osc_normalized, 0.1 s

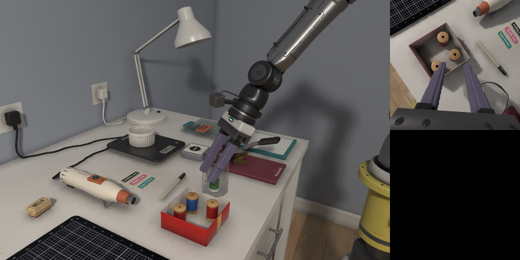R 381 225 101, 33 35 -88, 77 -63 4, 33. Camera 125 757 432, 45 -81 -37, -87 -49 3

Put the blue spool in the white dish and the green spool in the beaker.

[0.016, 0.020, -0.033, 0.045, -0.014, -0.062, 0.16]
